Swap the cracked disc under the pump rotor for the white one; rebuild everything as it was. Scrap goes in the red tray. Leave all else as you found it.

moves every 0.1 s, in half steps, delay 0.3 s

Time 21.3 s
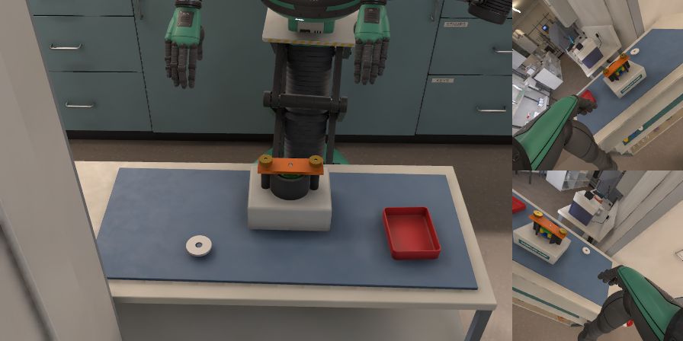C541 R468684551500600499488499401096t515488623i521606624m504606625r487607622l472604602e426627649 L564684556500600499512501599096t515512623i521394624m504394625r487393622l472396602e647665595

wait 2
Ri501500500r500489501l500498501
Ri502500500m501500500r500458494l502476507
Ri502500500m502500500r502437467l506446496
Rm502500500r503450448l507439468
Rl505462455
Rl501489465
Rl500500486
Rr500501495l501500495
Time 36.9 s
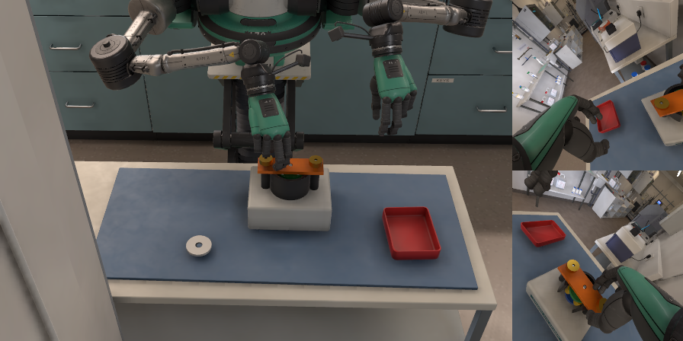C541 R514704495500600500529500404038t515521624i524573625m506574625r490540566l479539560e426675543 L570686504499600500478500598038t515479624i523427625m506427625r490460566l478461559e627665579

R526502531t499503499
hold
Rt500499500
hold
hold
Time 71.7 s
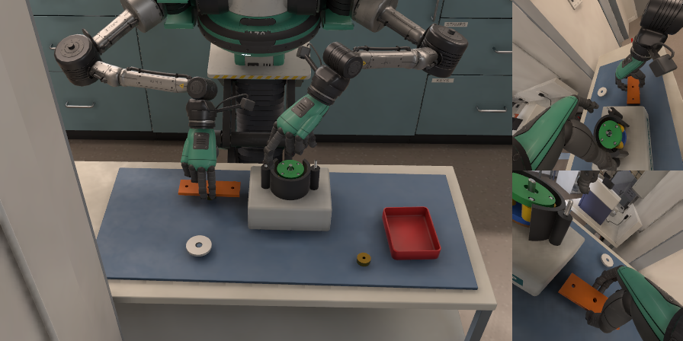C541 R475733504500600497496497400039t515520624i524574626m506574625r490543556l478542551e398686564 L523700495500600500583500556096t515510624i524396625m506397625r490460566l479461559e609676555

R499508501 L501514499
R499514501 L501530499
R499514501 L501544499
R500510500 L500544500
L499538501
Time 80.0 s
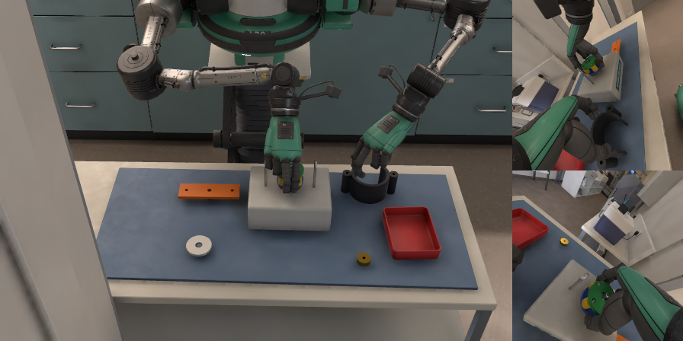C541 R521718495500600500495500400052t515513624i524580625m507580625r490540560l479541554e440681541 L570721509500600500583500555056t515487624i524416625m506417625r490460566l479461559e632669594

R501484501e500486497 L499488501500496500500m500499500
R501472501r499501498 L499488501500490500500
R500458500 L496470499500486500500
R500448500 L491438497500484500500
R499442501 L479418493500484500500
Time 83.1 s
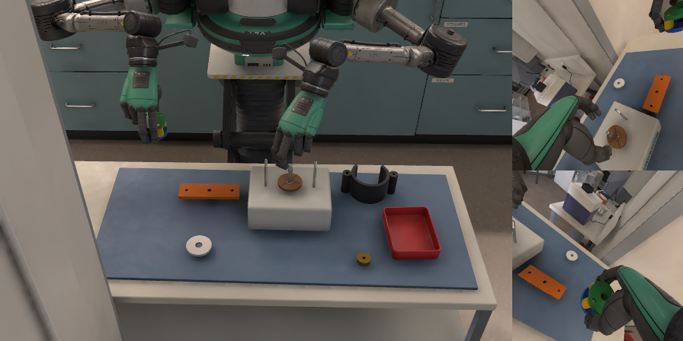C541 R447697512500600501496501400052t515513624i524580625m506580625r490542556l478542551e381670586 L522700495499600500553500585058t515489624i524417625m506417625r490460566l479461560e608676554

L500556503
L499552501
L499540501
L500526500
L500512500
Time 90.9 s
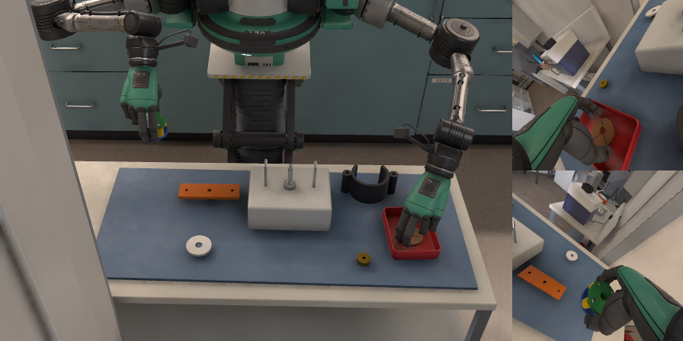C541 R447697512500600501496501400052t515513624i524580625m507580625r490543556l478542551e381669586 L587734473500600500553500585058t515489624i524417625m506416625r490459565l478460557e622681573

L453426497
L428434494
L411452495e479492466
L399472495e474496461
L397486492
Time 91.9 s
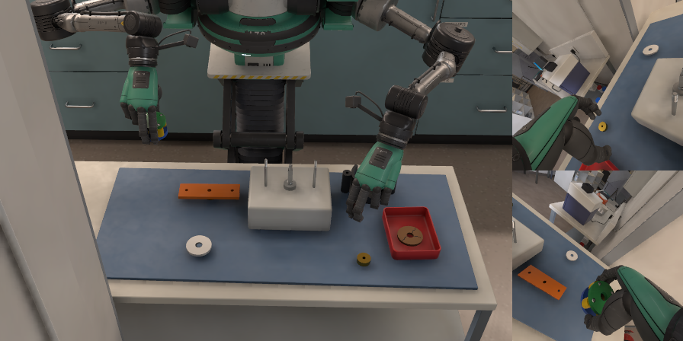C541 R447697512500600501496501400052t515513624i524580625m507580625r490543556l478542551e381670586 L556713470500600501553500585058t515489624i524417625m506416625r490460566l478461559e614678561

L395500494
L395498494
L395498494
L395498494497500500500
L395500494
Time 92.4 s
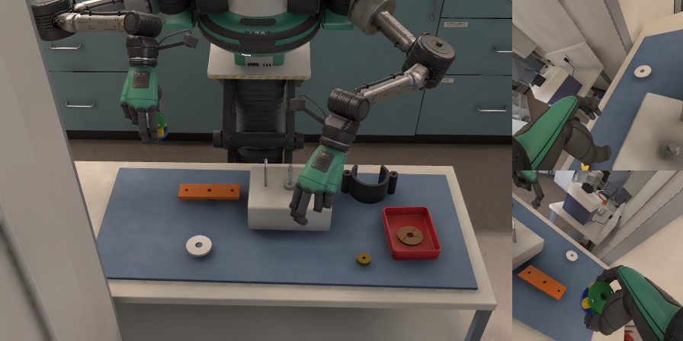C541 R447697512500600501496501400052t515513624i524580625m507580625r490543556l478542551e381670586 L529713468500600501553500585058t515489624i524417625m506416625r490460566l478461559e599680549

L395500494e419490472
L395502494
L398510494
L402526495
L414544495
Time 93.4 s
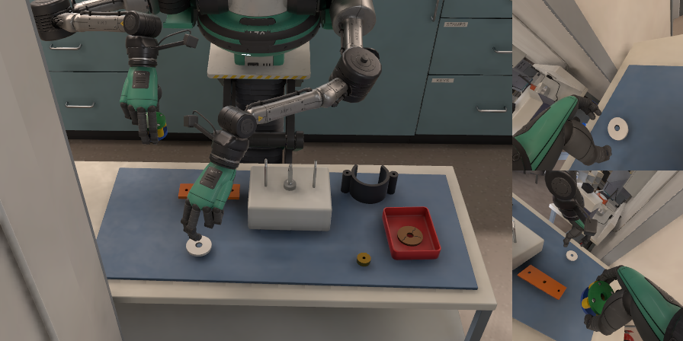C541 R447697512500600501496501400052t515513624i524580625m507580625r490543556l478542551e381669586 L477723464500600501553499585058t515489624i524417625m506416625r490460566l478461559e556681537

hold
hold
hold
L500514503e501500499
L499528504
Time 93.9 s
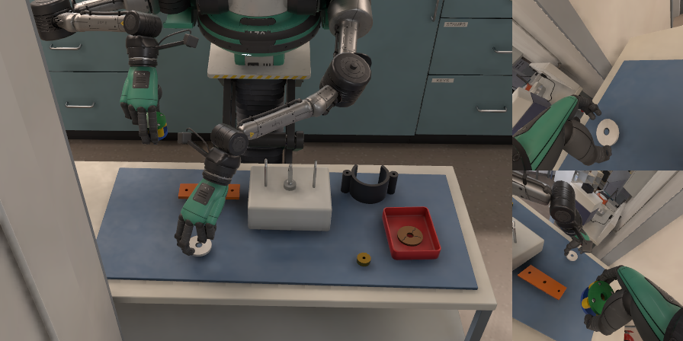C541 R447697512500600501496501400052t515513624i524580625m507580625r490543556l478542551e381669586 L474731464500600500553500585058t515489624i524417625m506416625r490460566l478461559e553684538

L500528503
L500522503
hold
L499504501
hold
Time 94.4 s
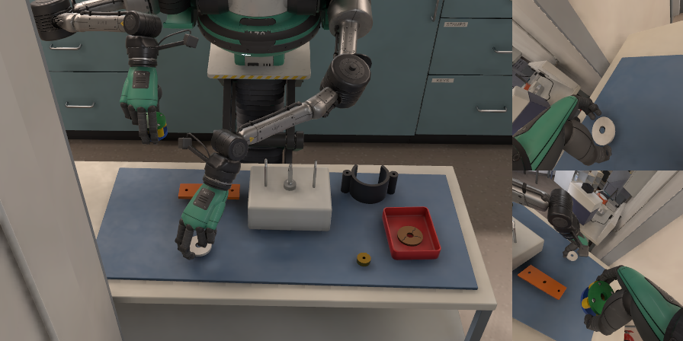C541 R447697512500600501496501400052t515513624i524580625m507580625r490543556l478542551e381669586 L474735464500600500553500585058t515489624i524417625m506416625r490460566l478461559e553685539

hold
Lt500497500i500503500m500503500
Lt500491500i500509500m500508500
Lt500499500i500501500m500502500
Lt500494500i499502500m500502500r500500499l501500499
Lt501490499i499504500m500503499r500500497l501499498
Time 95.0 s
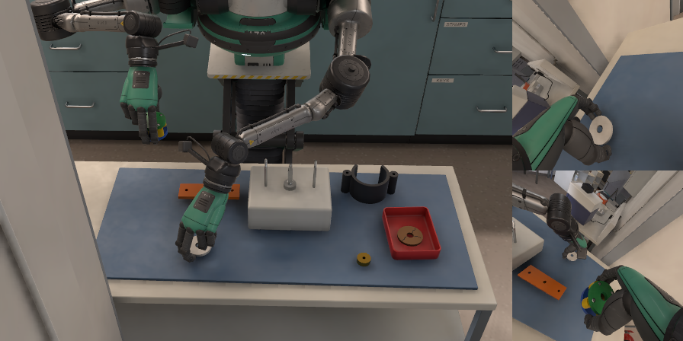C541 R447697512500600501496501400052t515513624i524580625m507580625r490543556l478542551e381669586 L474737465500600500553500585055t515488624i524418625m506418625r490460566l478461559e553686539

Lt501485498i499508499m500507498l501500497
Lr500500497l501500497
Lt501487498i499509499m500508499r500500497l500500498
L500496500t500486498r500500497l500500498
L500492500m500507499r500500497l500500498
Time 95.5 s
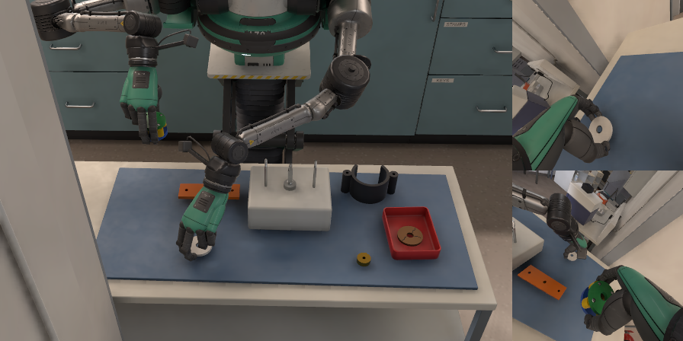C541 R447697512500600501496501400052t515513624i524580625m507580625r490543556l478542551e381669586 L474737465500600500553500585045t515482624i524422625m506422625r490460563l479461557e553686539

L500488500r500500497l500499498
L501486501
L501478501r500499498l500499498
L500458500
L500438500
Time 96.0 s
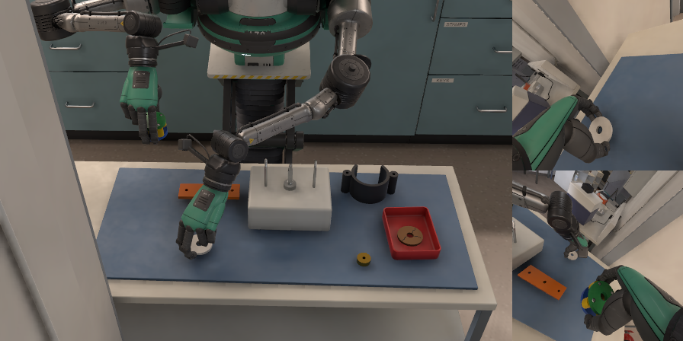C541 R447697512500600501496501400052t515513624i524580625m507580625r490543556l478542551e381669586 L474736464500600500553500585045t515482624i524423625m506423625r490460559l479460553e553686539

L501416501r499499499l500499499
L506400503
L516394507e518452490
L527400515r500499499e531454491
L546412527
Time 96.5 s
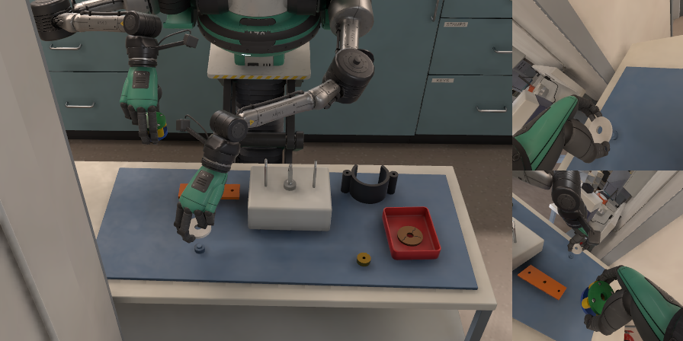C541 R447697512500600501496501400052t515513624i524580625m507580625r490543556l478542551e381669586 L474720465500600500553500585045t515482624i524423625m506423625r490459557l478459552e554681537

L563428538
L577452546
L586472552
L592490557
L593498559e598510530
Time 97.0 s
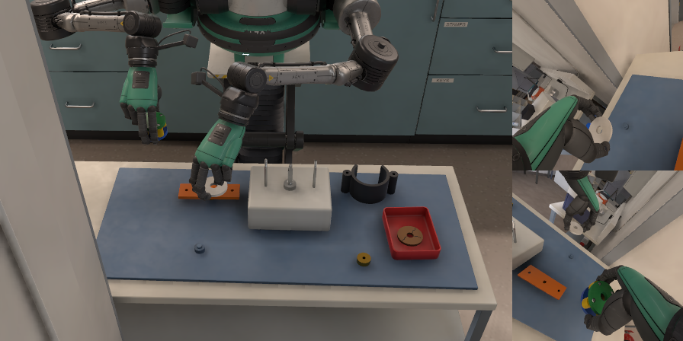C541 R447697512500600501496501400052t515513624i524580625m507580625r490543556l478542551e381669586 L485697471499600499553501585045t515482624i524423625m506423625r490458556l478459551e566672536

L592504557e597508538
L590510556e592510546
L589526555
L580538549
L553540534
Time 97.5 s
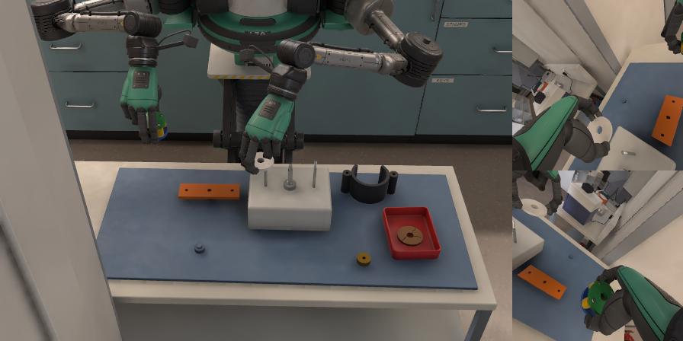C541 R447697512500600501496501400052t515513624i524580625m507580625r490543556l478542551e381670586 L508695486500600499553502585045t515482624i524423625m506423625r490458556l478459551e591674543

L526534516
L507522504503500500500
L501512501
L500502500501500499500
hold
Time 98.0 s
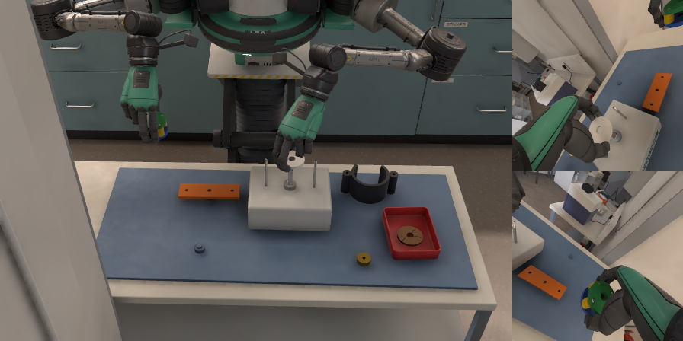C541 R447697512500600501496501400052t515513624i524580625m507580625r490543556l478542551e381669586 L523704495500600499553501585045t515482624i524423625m506423625r490458556l478459551e608678555

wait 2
L499500501
L499502501
L499506501
L499508501
L499508501
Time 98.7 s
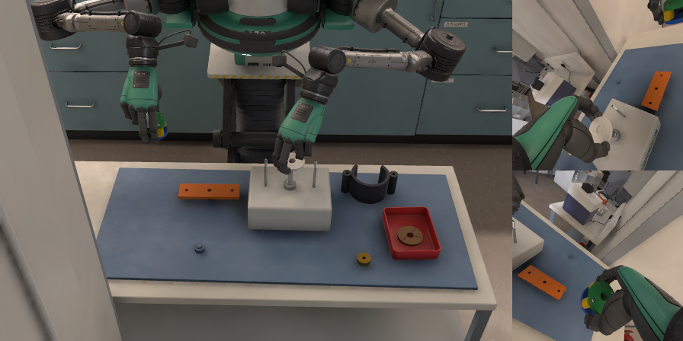C541 R447697512500600501496501400052t515513624i524580625m507580625r490543556l478542551e381669586 L523704495500600500553500585045t515482624i524423625m506423625r490458556l478459551e608679555

Ri500492499m499494499 L500508500
L500508500
L500510500
L500510500
L500508500
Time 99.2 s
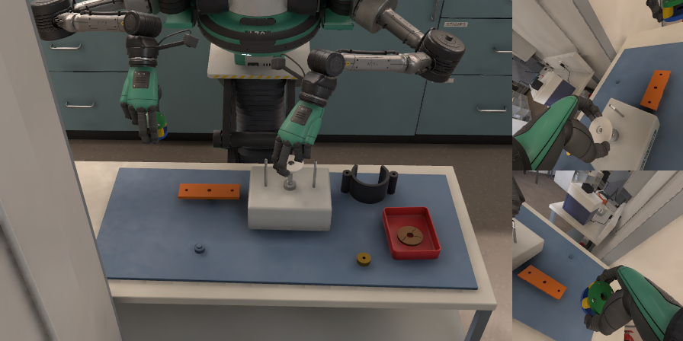C541 R447697512500600501496501400052t515513624i524580625m507580625r490543556l478542551e381669586 L522707495500600500553500585045t515482624i524423625m506423625r490458556l478459551e608679555

L500508500
L501508501
L501508501
L499508501
L499508501
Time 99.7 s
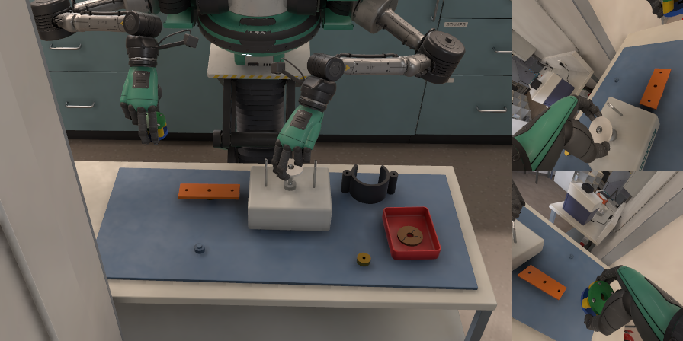C541 R447697512500600501496501400052t515513624i524580625m506580625r490543556l478542551e381669586 L522709495500600500553500585045t515482624i524423625m506423625r490458556l478459551e608680556

L500504500
hold
hold
hold
L501514501
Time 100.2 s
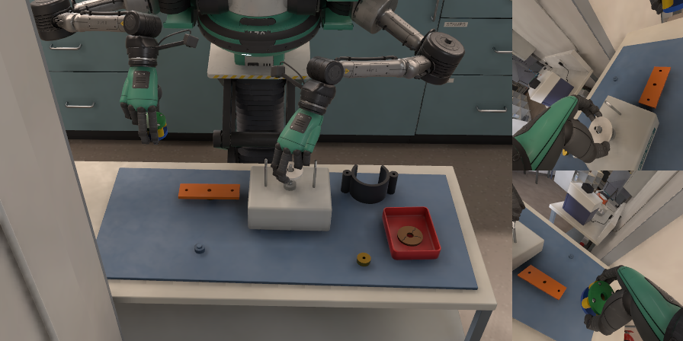C541 R447697512500600501496501400052t515513624i524580625m506580625r490543556l478542551e381669586 L522711495500600500553500585045t515482624i524423625m506423625r490458556l478459551e608681556

L501528501
L499534501
L500532500
L500524500t502485498r500499499
L501514501
L501508501
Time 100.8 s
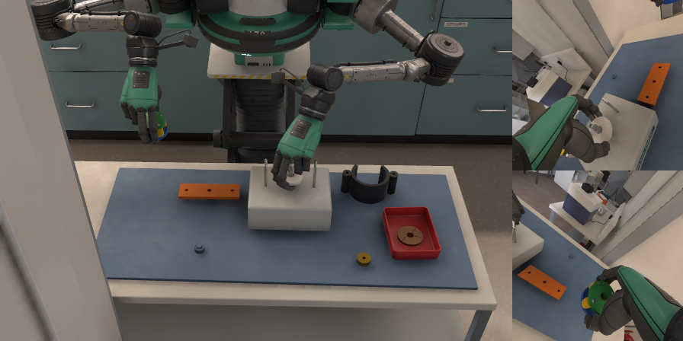C541 R447697512500600501496501400052t515513624i524580625m506580625r490543556l478542551e381669586 L522716495500600500553500585045t515482624i524423625m506423625r490458556l478459551e609683557

hold
hold
R504494498 Lt500493499i500504500m500503500
R507490498 Lt500501500i500501500m500501500
R510488498 Li500499500m500499500
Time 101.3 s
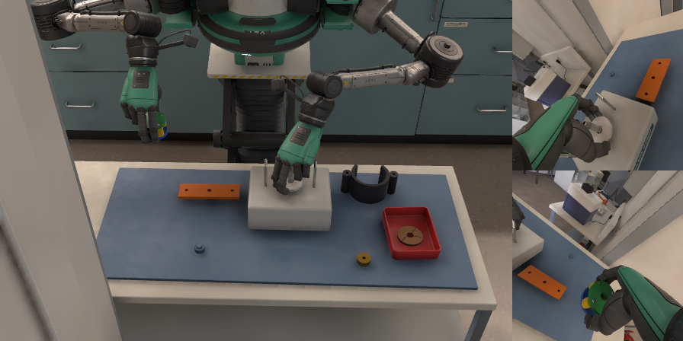C541 R447697512500600501496501400052t515513624i524580625m506580625r490543556l478542551e381669586 L523720495500600500553500585045t516482625i524422625m506423625r490457556l478459551e609684558

R510488498 L499498501t500501500i500498500m500498500
R510486498 L499488501t500502500i500498500m500498500
R515486495 L500470500t500503500i500497500m500497500
R545482488 L500448500t500509500i500492500m500492500r500501504l500500502e500476492
R579480481 L500432500t500513500i500488500m500487500l500501503e500470489
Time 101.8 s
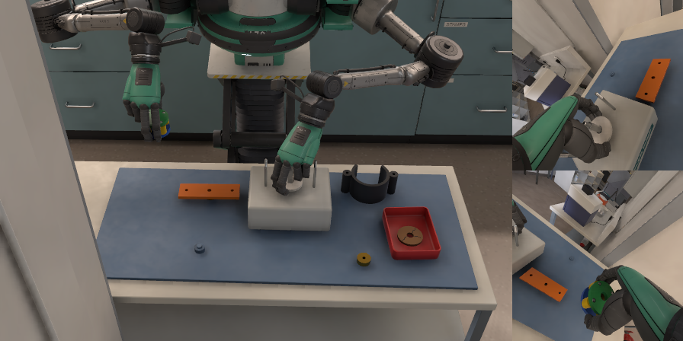C541 R449695512500600501496501400052t515514624i524580625m506580625r490543556l478542551e382670583 L522719495500600500553500585049t516484625i524420626m506421625r490457556l478459551e609685558

R599486478 L501426499t500516500i500484500m500484500r500502507l501503504e497470486
R603492477 L507428498500502500500t500517499i500484499m500483500r500501504l501502505e498474490
R600496477 L533434506500508500500m500489500r500500504l500500503e520474511
R600496477497500500500 L563444518500514500500r500500502l500500503
R601498478 L585462526501516501500r500500502
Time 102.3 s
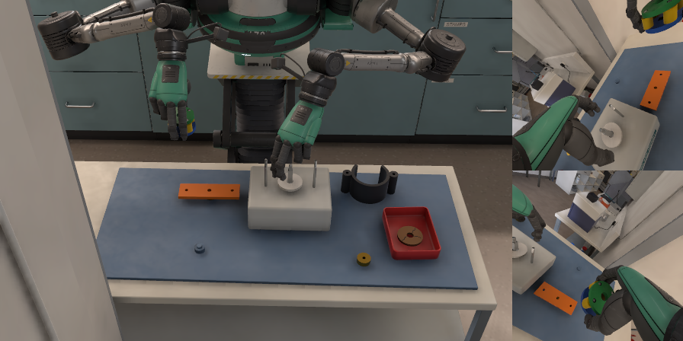C541 R466691508501600501496501400052t515514624i524580625m506580625r490543556l478542551e391671567 L522704495500600500553500585082t515501625i524404626m506404626r490459561l479461555e608679555

R603498479 L597480529501518501500r500500502
R601500478 L600494529500518500500r500500502l500500501
R599502478e587486459 L598504528500518500500
R597508477 L597516526501518501500
R594518477 L593530528503518500500
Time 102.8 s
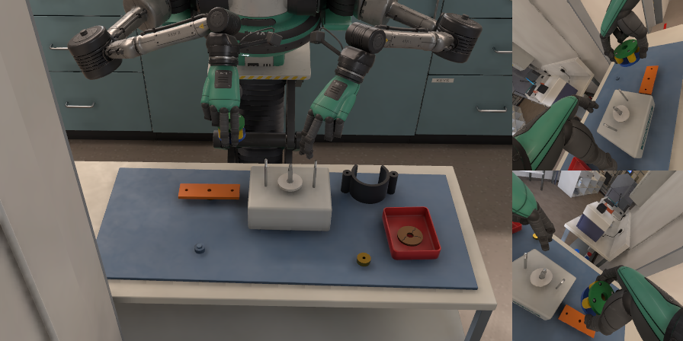C541 R493691501501600501496501400052t515514624i524580625m506580625r490543556l478542551e413672548 L542694501500600500564500577096t515510624i524396625m506396626r490459565l478461559e619674566

R584540481 L580554524501516499500
R570556484 L564572517500516500500
R544552489 L543588513500518500500
R517538494 L524592509500518500500
R501522499 L510572504500514500500
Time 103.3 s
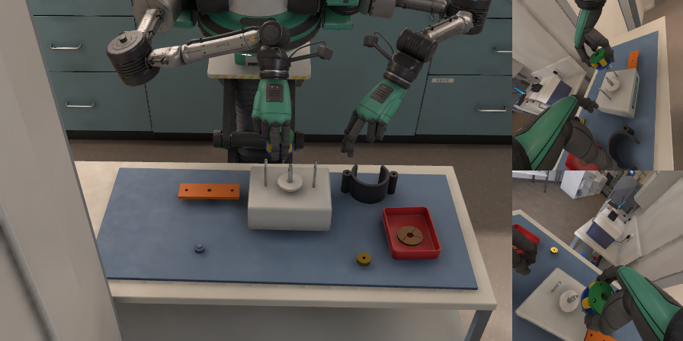C541 R517697496500600501496501400052t515514624i524580625m506580625r490543556l478542551e436671540 L565703508500600500575500566096t515509624i524396625m506396626r490459566l478461559e630668589

R497510500 L503544503500510500500
L499522501
L499510501
L500502500
hold
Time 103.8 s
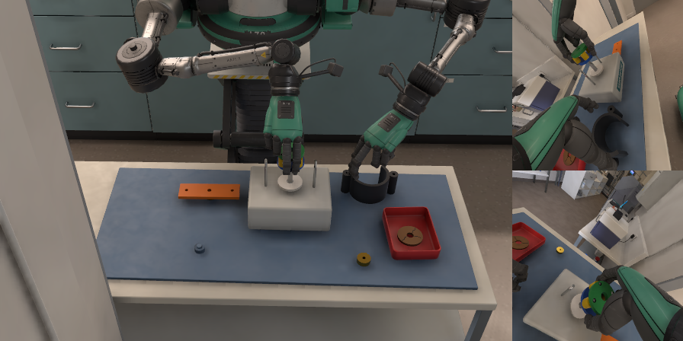C541 R521705495501600501496501400052t515514624i524580625m506580625r490543556l478542551e441675539 L570721509500600500583500556096t515509624i524396625m506396626r490459566l478461559e632668594

hold
R501500501500500503500
R501502501499500504500
R501504501499500504500
R500506500
R500508500
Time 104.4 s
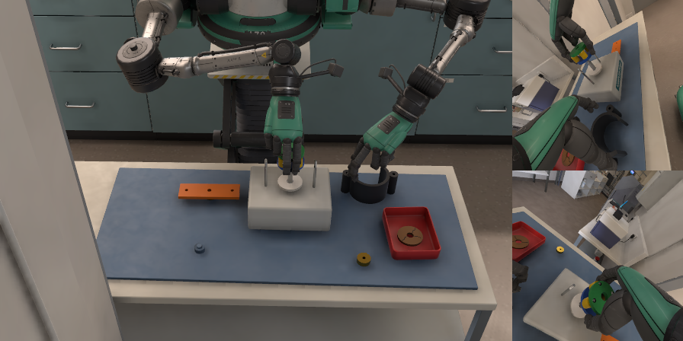C541 R521705495500600501496501400052t515514624i524580625m506580625r490543556l478542551e441675539 L570721509500600500583500556096t515509624i524396625m506396626r490459566l478461559e632669594

R499508501e499496499
R499508501
R500508500
R500508500i498491499m501494499
R500508500
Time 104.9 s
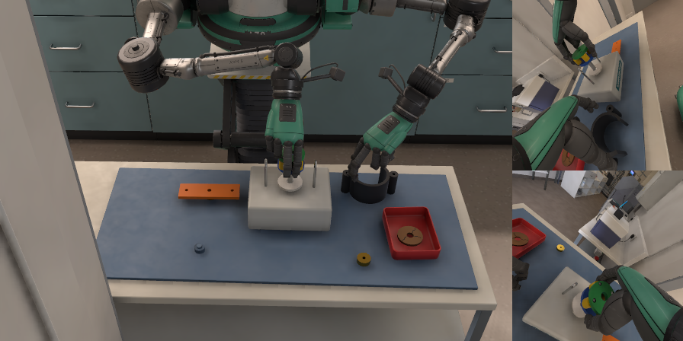C541 R521707495498600500495500400052t515514624i524580625m506580625r490543556l478542551e442674539 L570721509500600500583500556096t515509624i524396625m506396626r490459566l478461559e632669594

R499510501
R499510501
R500508500
R500508500
R501506501
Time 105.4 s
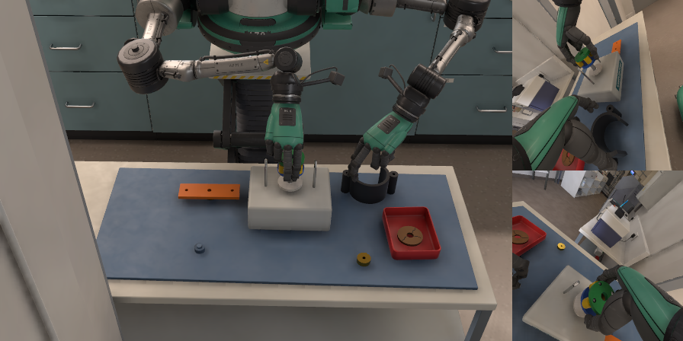C541 R521710495498600501496501400052t515513624i523580625m507580625r490543556l478542551e441675539 L570721509500600500583500556096t515509624i524396625m506396626r490459566l478461559e632669594

hold
hold
hold
R500508500 L499510501
R500520500 L500520503
R500526500 L501524501
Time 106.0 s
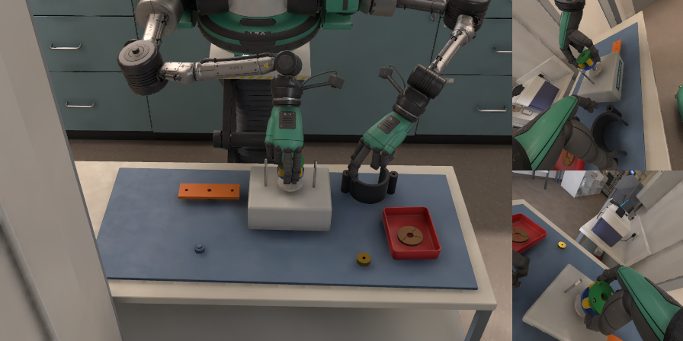C541 R521712495498600501495500400052t515513624i523580625m507580625r490543556l478542551e441676540 L570721509500600500583500556096t515509624i524396625m506396626r490459566l478461559e632669594

R500524500 L501524499
R499518501 L500522500
R499512501 L500520503
R501506501 L500512503
hold
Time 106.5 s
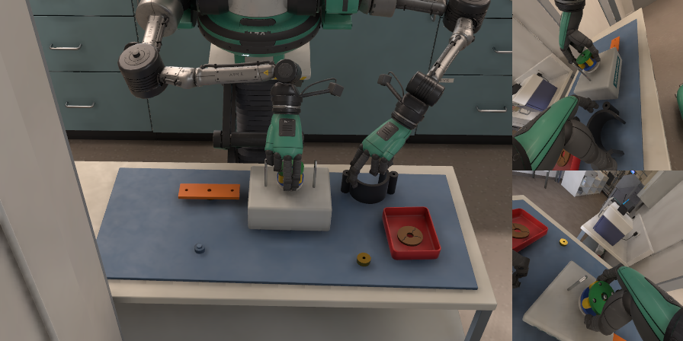C541 R521717495498600501495501400052t515513624i523580625m507580625r490543556l478542551e441679540 L570727509499600500583500556096t515509624i524396625m506396626r490459566l478461559e631670593

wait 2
Rt500507500i500496500m500497500 Lt500493501i500508501m500505500
Rt499500500i500499500m500499500 Li500512501m500510500
Rt500499500i500501500m500501500 Li500506500m500511500
Rt500499500i500502500m500502500 Lt499497500i500498500m500504500
Rt501498500i500502500m500502500 Lt500498500i499500500m500499500
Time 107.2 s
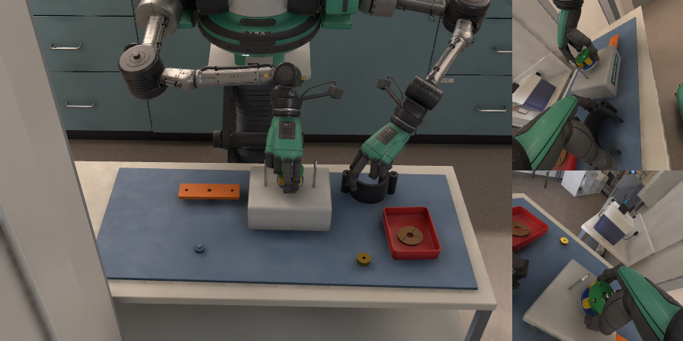C541 R521718495498600501495500400052t515513624i523580625m507580625r490543556l478542551e441680540 L570729509500600500583500556095t516508624i524399625m506397626r490459566l478461559e631670593

Rt501498500i500503500m500503500 L500498500t500492502i499504501m500502500r500500498l501500499
Rt500495500i500505500m500505500r500499502l500499501 Lt500487502i499508501m500506500r500500497l501500497
Rt500496500r500498506l501498505 Lt500486502i500508501m500508500
Rr500499505l500499504 Lr500500497l501500497
Rr500499503l500499503 Lr500500497
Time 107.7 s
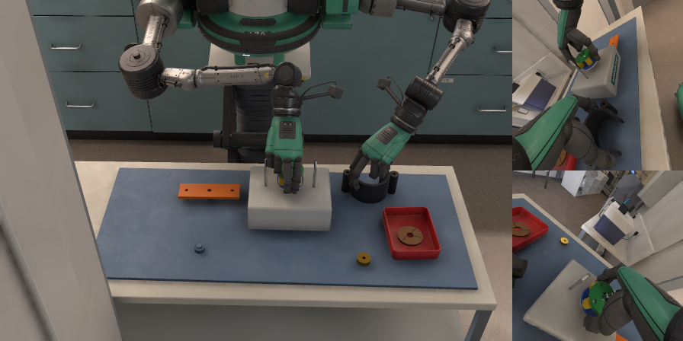C541 R521718495498600500495500400059t515510624i523584625m507584625r490543556l478542551e441680540 L570729509500600500583500556084t515503625i524404626m506404626r490459565l479461559e631670593

R499492501r500500502l500500502 Ll501499498
R499480501r500500502 L500498500r500500497l500500498
R499462499r500500502l501500502 L500494500
R500446500r500500502 L500492500r500500497l500500498
R500438500r500500502l500500502e506466494 L500486500
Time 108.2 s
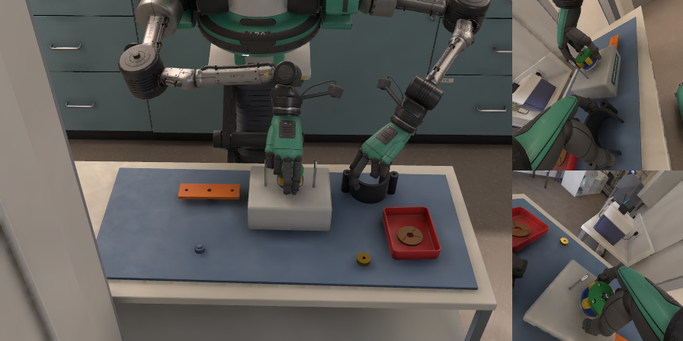C541 R521717495498600500496500400066t515506624i524587625m507587625r490541562l478540556e441679540 L570729509500600500583500556082t515502625i524405626m506405626r490459561l479460555e631670593

R500436500 L499482501
R477444503r500499501l500500501 L500468500r499499498l500499499
R441460513r500499501 L500448500
R411478517 L499422499
R397490521499500499500 L497402500t501487501r500498499l500499499
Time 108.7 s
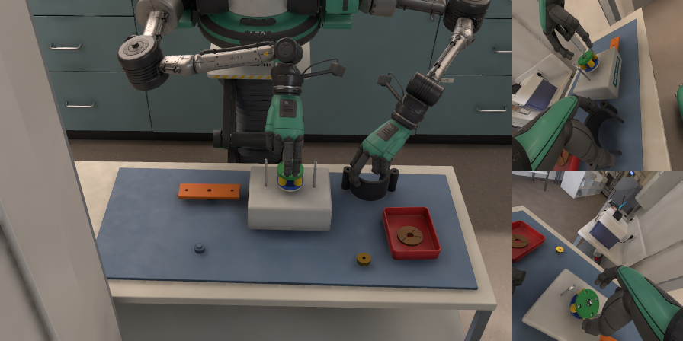C541 R521703495499600500496500400066t515506624i524587625m507587625r490541565l478540559e442673539 L570726509499600500583500556082t515502625i524405626m506405626r491459558l479460552e631670593

R396498522e403504535 L491390497
R399504522e403502543 L483388495
R403518520500500500500 L464398488e488504452
R410538519 L443412481
R423560514500502500500 L420432476
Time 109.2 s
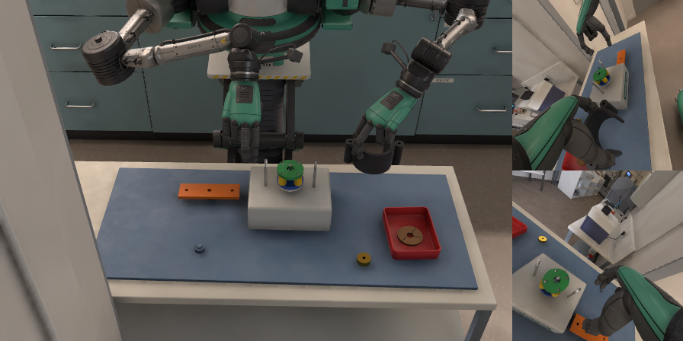C541 R497698499499600499495499400066t515506624i524587625m507587625r490540566l478540559e422673544 L569703509499600500583501556082t516502625i524405626m506405626r490457556l478459551e631667593

R439578511 L405456472
R462592511499500499500 L396476470
R480598506 L392492468
R493586504e489526520 L393504470e439504422
R499560501e496514510 L395516468
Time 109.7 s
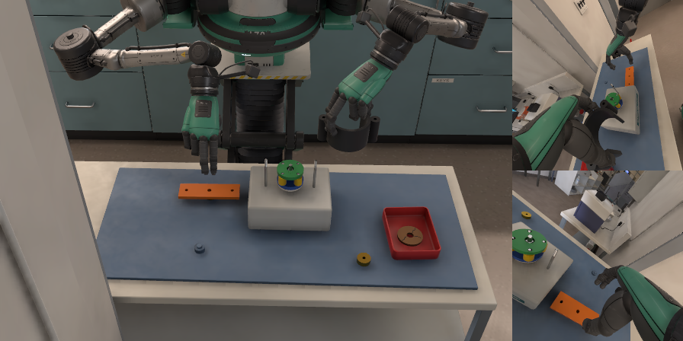C541 R477713503499600498495498400066t515506624i523587625m507587625r490540566l478540559e401679558 L550685503499600500583500556082t516502625i524405626m506405626r490457556l478459551e624670574

R500532500 L415522476
R500514500 L446524487
L477520495
R501498501499500499500 L496512499
R501498501 L500506500
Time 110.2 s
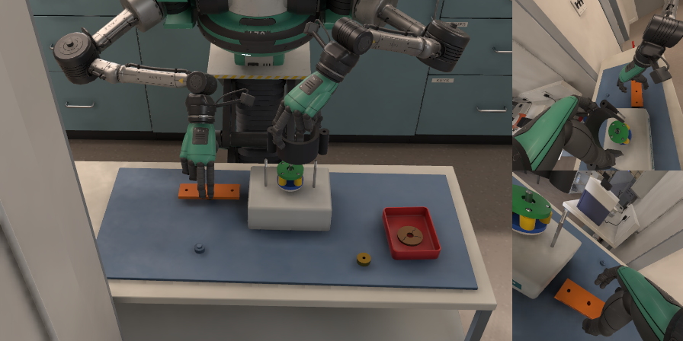C541 R475730504500600497495497400066t515506624i523587625m507587625r490540566l478540559e398685564 L524687495500600501583500556082t516502625i524405626m506405626r490457556l478459551e608672554

hold
hold
hold
hold
L500498500499498499500
